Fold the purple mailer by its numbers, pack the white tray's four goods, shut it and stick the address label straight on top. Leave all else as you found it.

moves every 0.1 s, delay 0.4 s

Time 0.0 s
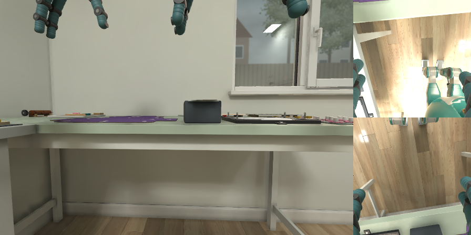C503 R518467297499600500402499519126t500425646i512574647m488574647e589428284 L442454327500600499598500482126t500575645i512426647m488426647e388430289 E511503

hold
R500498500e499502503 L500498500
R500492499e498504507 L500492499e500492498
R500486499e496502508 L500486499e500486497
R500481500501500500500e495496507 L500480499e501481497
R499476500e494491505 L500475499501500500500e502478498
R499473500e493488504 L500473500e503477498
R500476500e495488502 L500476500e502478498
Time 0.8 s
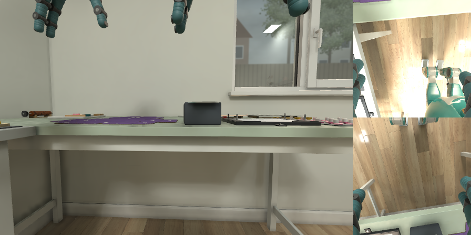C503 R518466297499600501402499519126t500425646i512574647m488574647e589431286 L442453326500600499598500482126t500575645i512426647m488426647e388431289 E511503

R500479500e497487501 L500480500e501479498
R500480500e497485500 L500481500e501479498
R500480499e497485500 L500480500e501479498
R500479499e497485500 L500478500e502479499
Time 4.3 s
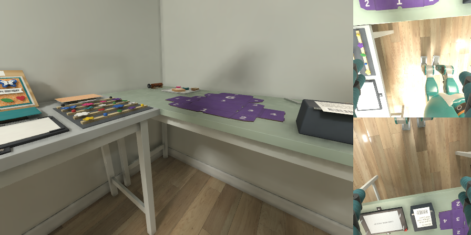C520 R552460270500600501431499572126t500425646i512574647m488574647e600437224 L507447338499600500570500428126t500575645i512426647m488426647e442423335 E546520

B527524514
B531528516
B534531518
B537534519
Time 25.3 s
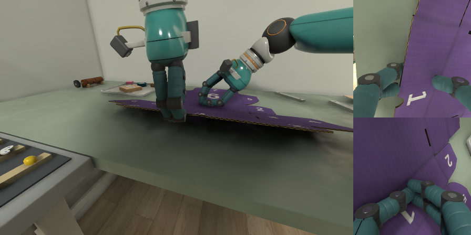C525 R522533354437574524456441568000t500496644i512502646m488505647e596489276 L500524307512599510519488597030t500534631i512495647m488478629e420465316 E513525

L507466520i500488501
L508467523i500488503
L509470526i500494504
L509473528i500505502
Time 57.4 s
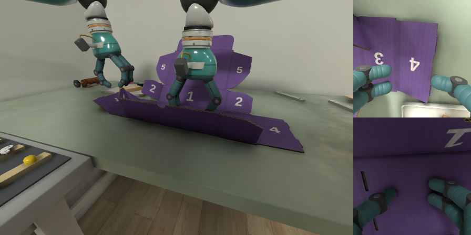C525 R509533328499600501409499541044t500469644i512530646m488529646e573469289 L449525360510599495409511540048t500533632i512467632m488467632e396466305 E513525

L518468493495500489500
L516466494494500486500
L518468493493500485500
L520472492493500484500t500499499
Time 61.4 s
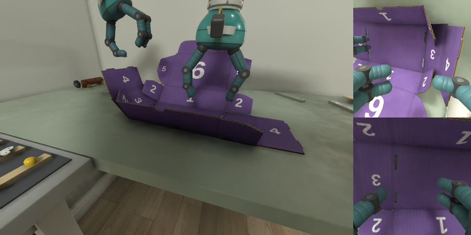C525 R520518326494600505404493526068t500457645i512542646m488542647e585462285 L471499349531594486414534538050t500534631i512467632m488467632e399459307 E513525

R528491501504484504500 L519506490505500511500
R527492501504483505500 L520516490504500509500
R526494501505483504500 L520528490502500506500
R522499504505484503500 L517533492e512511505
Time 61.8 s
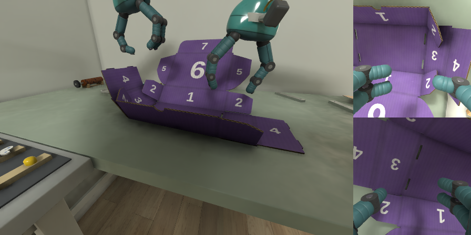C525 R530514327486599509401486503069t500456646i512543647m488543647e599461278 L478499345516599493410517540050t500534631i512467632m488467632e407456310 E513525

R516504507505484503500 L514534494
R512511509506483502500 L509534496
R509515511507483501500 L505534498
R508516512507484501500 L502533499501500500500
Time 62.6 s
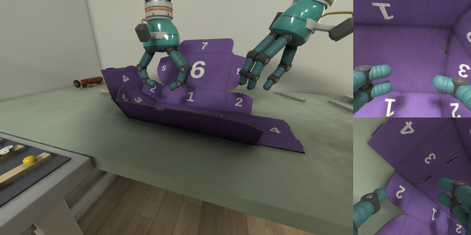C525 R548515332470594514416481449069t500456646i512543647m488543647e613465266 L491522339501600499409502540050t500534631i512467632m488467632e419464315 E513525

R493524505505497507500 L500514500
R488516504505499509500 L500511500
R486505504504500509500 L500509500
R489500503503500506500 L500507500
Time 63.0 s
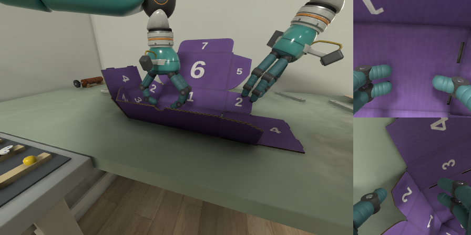C525 R551523336464592516430485430069t500456646i512543647m488543647e614470265 L491534339501600500409501540050t500534631i512467632m488467632e419471315 E513525

R495500502502500503500 L499508500t500500501
R498500502
R499500501500500501500 Lm500499501
Lt500500502
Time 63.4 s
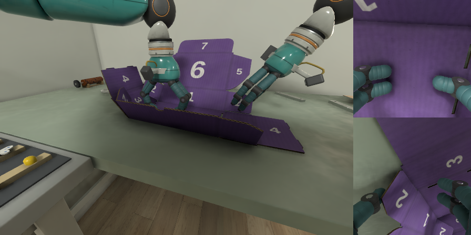C525 R546528338453586521433481428069t500456646i512543647m488543647e614477264 L491538339502600500409502540050t500534630i512467632m488467632e419473315 E513525

hold
R500500500
R496495496 Lt500500503
R492490490 Li500500502
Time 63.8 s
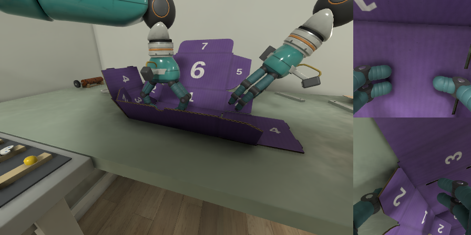C525 R545528339451585522433481428070t500456646i512543647m488543647e614478264 L491538339502600500409502540050t500534630i512467631m488467631e419473315 E513525

R489488484 Lm500499502
R487489480
R484491480
R481493482e501493500
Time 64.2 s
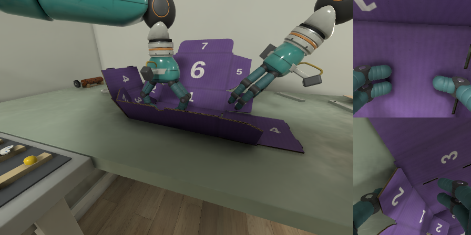C525 R543526337451585522433481428070t500456646i512543647m488543647e615478264 L491538339502600500409502540050t500534630i512467631m488467631e419473315 E513525

R477494487 Lt500500503m500499501
R475495493t500502500
R474497502
R476498509t500503500
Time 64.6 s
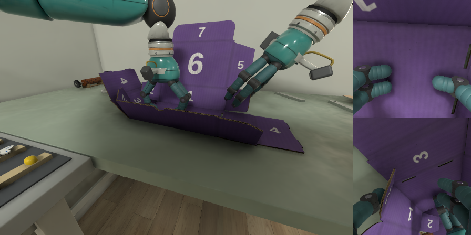C525 R537522329452585523433481428071t500455646i512543647m488543647e617475262 L491538339502600500409502540050t500534631i512467632m488467632e419473315 E513525

R481498510
R489499508 Lt500501502
R502500504
R513500499 Lm500499500
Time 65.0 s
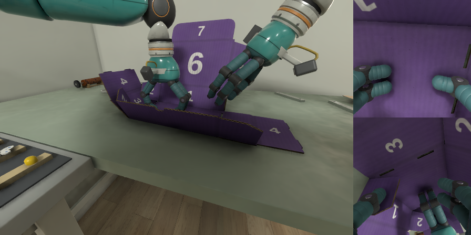C524 R526520327452585522433481428071t500455646i512543647m488543647e613474266 L491538339502600500409501540050t500533631i512467632m488467632e419473315 E513525

R525500494
R534502490
R538510482502497499500t500499500e527496470
R537517474503493498500 Lt500502503
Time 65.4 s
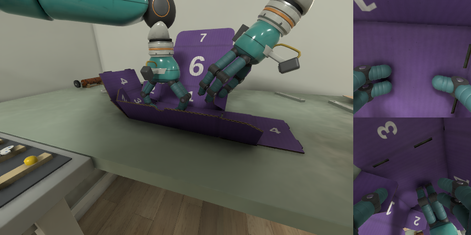C525 R524519329452585522433481428068t500457646i512543647m488543647e609475270 L491538339502600500409501540050t500533631i512467632m488467632e420473315 E513525

R536520469504491498500
R532520467505492498500t500499500
R515516461503494499500
R496509458501496499500
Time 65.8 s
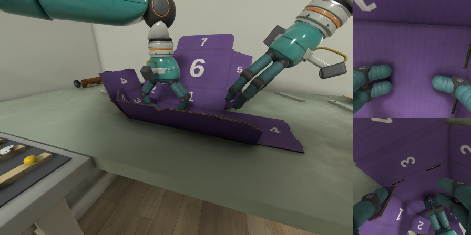C524 R538522322452585523435483425068t500457646i512543647m488543647e619473260 L491538339502600500409501540050t500534631i512467632m488467632e420473315 E513525

R479504473
R469502493
R474498511e488505525 Lm500501500
R487494522500500500500e489501521 Lm500501500
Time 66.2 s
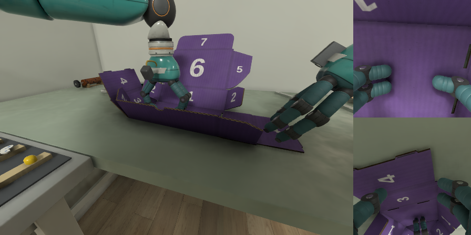C524 R548529306452585522443489418069t500456646i512543647m488543647e629473243 L491538339501600500409501540050t500534631i512467632m488467632e419473315 E513525

R499492527
R504492529
R501493531
R495494530m500498500
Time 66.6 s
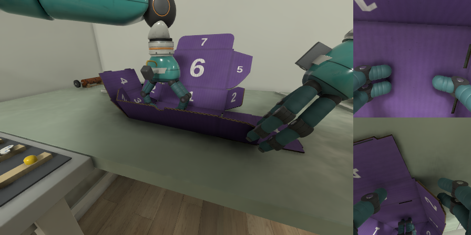C525 R537529304452585522444490418069t500456646i512543647m488543647e627475247 L491538339501600500409501540050t500534631i512467632m488467632e420473315 E513525

R486495525m500497500
R479496518
R479498511m500497500
R485499505m500498500 Lt500502503
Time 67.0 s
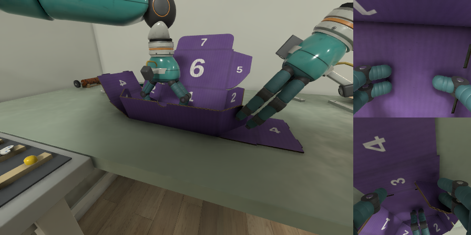C524 R537526316452585522444490418071t500456646i512543647m488545647e623475254 L491538339501600500409501540050t500534631i512467632m488467632e420473315 E513525

R496500499 Lm500499500
R507501494
R520501488 Lm500499500
R528500483e521492474 Lm500501500
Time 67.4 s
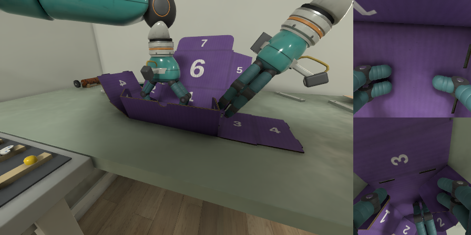C525 R530524323452585522444490418069t500456646i512543647m488542647e616477262 L491538339501600500409501540050t500534631i512467632m488467632e420473315 E513525

R533498480m500501500e524487468 Lm500501500
R533492481501499501500 Lt500503502i500499500
R517479491504495502500m500502500
R498466504508491504500
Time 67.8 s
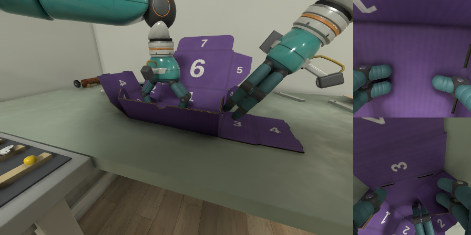C525 R535524319452585522444490418069t500456646i512543647m488541647e619476259 L491538339501600500409501540050t500534631i512467632m488467632e420473315 E513525

R488465510509490505500m500501500 Li500499501m500499500
R488470510508492504500
R491479507506494503500
R494488505503496502500 Lt500503503
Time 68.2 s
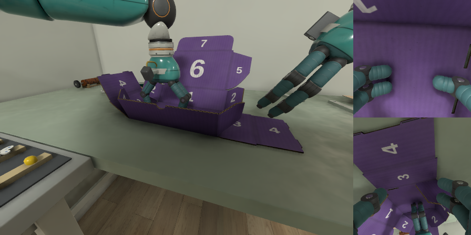C524 R544517313449582524448493415069t500456646i512543647m488542647e627470247 L491538339501600500409501540050t500534631i512467632m488467632e420473315 E513525

R497495503
hold
hold
Li500499502m500499501
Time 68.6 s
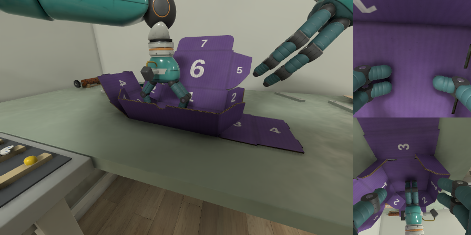C525 R540505316442577527459500409070t500456646i512543647m488543647e627469248 L491538339501600500409501540050t500534630i512467631m488467632e420473315 E513525

hold
Lt500502503
R501501501
R501502501
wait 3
Rt500497500i500504500m500503500 Li500498502
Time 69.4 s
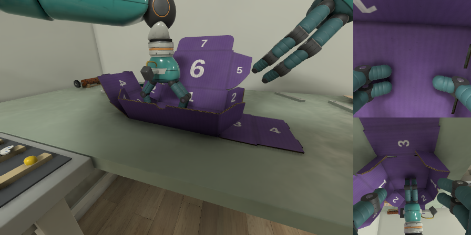C525 R539504316441576526459500409070t500456646i512543647m488543647e626469249 L491538339502600500409501540050t500534631i512467632m488467632e420473315 E513525

Rt500481500i500519500m500519500
Rt500461493i500535495m500535495
Rt500452483i500548485m500549485
Rt500463482i500541482m500541482
Rt500479487m500525486
Rt500490493
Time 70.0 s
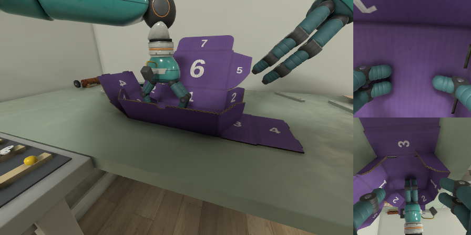C525 R540504316441576527459500409074t500454646i512545647m488545647e626469249 L491538339502600500409501540050t500534631i512467632m488467632e420473315 E513525

Rt500494494
hold
R499505500501501500500i500501499
R498514498502504502500e503502494
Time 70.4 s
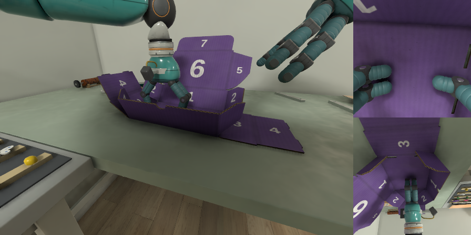C525 R539504316441576527459500409126t500406633i512596633m488596633e626469249 L491538339502600500409501540050t500534631i512467632m488467632e420473315 E513525

R496527495502507504500 Lt500502502
R494538492503509505500
R491545492503510506500
R488547494503511507500
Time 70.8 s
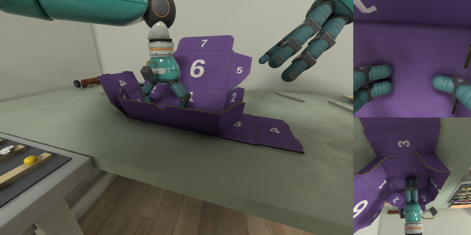C525 R539505316441576527459501409126t500399626i512601629m488602629e627469248 L491538339502600500409501540050t500534631i512467632m488467632e420473315 E513525

R483540504502508506500
R479528518500503503500
R485518529498499502500
R497511534496496502500
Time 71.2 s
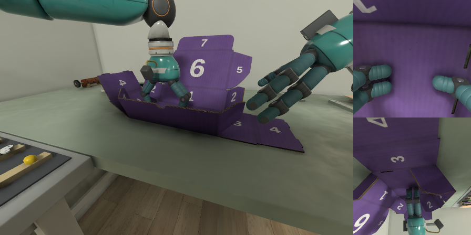C524 R537520314440571538447501415126t500398626i512601629m488602629e629476243 L491538339502600500409502540050t500534631i512467632m488467632e419473315 E513525

R502506530496492502500
R497502520498488501500
R493501511499487500500
R492500506500489500500 Li500498501
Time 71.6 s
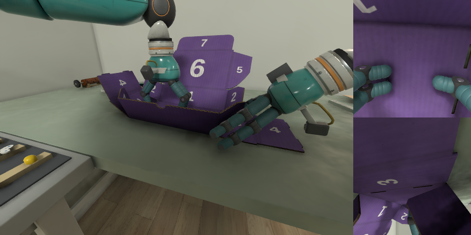C525 R529533320438566542442498418126t500398626i512601629m488602629e623488249 L491538339502600500409502540050t500534630i512467632m488467632e420473315 E513525

R494500501500493500500m500498502
R497501496
R499501494m500497502
R500501497500500500500
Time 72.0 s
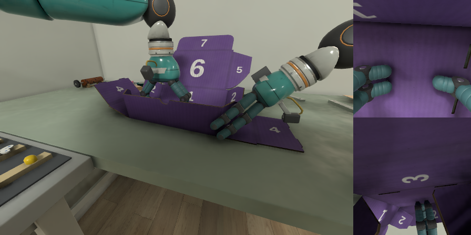C524 R528535328432567530454493411126t500398626i512601629m488604627e618489257 L491538339502600500408502540050t500534631i512467632m488467632e419473315 E513525

hold
hold
Rm500501499 L499498500t500500501i500499501e500495500
Rm500502499 L499487500t500499500i500500499m500501499e499489500
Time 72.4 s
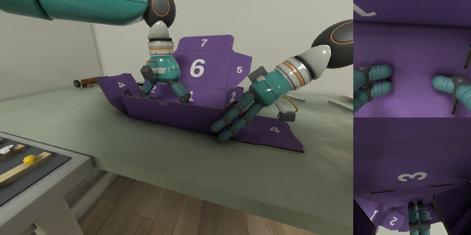C525 R526535327429566524462493408126t500398626i512601629m488603628e617490257 L491538339502600500409501540050t500534630i512467632m488467632e419473315 E513525

Rm500502498 L499469501t500499500i500501500m500501500
Rm500501499 L498455500t500497499i500503500m500502500
L498448500t500500499i500501499m500501499
L494450502499500499500
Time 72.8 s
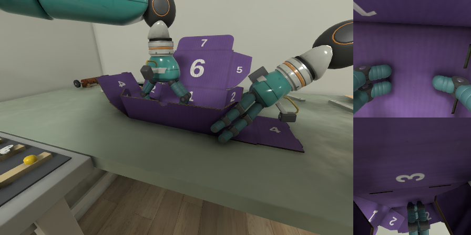C525 R526535327429566524463493407126t500398626i512601629m488600630e617490257 L490537339501600500409501540051t500534631i512466632m488467632e420472315 E513525

L478462507498500498500t500501499
L461475512497500496500
L451486515497500494500e460492483
L448493517497500494500e460493480
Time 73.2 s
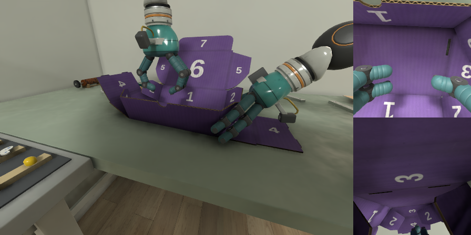C525 R526535327429566524463493407126t500398626i512601629m488601630e617490257 L490520339502600500409502540047t500532630i512468632m488468632e418464315 E513525

L447496517497500494500
L448497517497500493500
L452504516495500490500
L457509516494500486500
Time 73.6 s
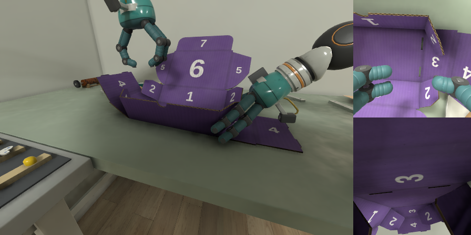C525 R526535327429566524463493408126t500398626i512601629m488601630e617490257 L475507344508600497409508540048t500533629i512468631m488469631e406458310 E513525

L462512516493500484500
L468515514493500483500
L476519511493500483500
L484524507493500484500
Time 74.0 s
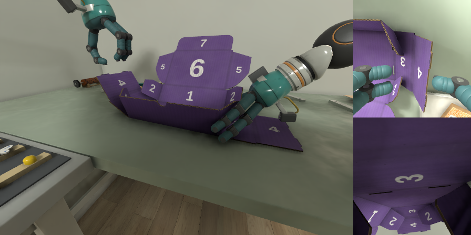C525 R526535327429566524463493407126t500398626i512601629m488601630e617490257 L453506351520598491411522539048t500533629i512468631m488468631e392458302 E513525

L494530503493500484500e504521502
L503533499493500483500e507524504
L512529495493500485500
L520521491494500487500
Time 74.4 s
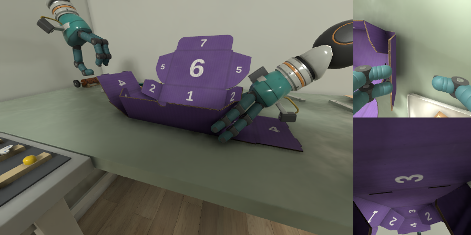C525 R526535327429566524463493408126t500398626i512601629m488601630e617490257 L439512357544588481420548535048t500533629i512468631m488468631e388464299 E513525

L529509487495500487500
L536497484495500487500
Rm500502499 L538492483494500487500
L538491484493500486500e500510498
